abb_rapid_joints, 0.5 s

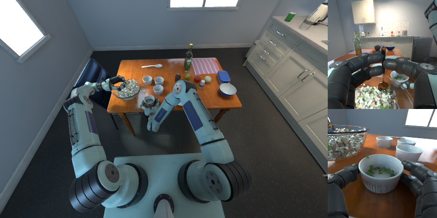R joints -13 85 13 106 48 -108 93, 677 91 782, 97 14 -21, 14 -99 0, 85, tips 0 -57 176, 15 52 178, -15 49 178. L joints 28 76 -5 38 25 127 -77, 745 271 949, 15 -99 5, -99 -15 3, 0, tips 0 13 159, 15 -8 160, -15 -9 160. Torso joints 501. Camera 42 -2 1575, 56 -3 -82, -5 -100 0
T_ROB_R: MoveAbsJ [-13.0,84.6,12.8,105.8,47.8,-107.5,93.4], vmax, fine, tool0;
T_ROB_R: g_MoveTo 85.3;
T_ROB_R: Set_thumb [0.0,-57.2,176.4];
T_ROB_R: Set_index [15.2,51.7,177.7];
T_ROB_R: Set_middle [-15.2,49.4,177.9];
T_ROB_L: MoveAbsJ [27.6,76.1,-4.9,38.2,24.6,127.4,-77.1], vmax, fine, tool0;
T_ROB_L: g_MoveTo 0.0;
T_ROB_L: Set_thumb [0.0,13.2,158.6];
T_ROB_L: Set_index [15.2,-7.8,159.9];
T_ROB_L: Set_middle [-15.2,-8.6,160.2];
Set_torso [500.5];

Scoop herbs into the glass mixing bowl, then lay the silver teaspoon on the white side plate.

T_ROB_R: g_MoveTo 90.4;
T_ROB_R: Set_thumb [0.0,-60.8,176.2];
T_ROB_R: Set_index [15.2,54.9,177.7];
T_ROB_R: Set_middle [-15.2,52.6,177.8];
T_ROB_L: MoveAbsJ [12.1,64.2,-11.6,51.4,18.5,112.2,-83.1], vmax, fine, tool0;
T_ROB_L: Set_thumb [0.0,10.3,156.7];
T_ROB_L: Set_index [15.2,-4.6,157.9];
T_ROB_L: Set_middle [-15.2,-6.8,158.8];
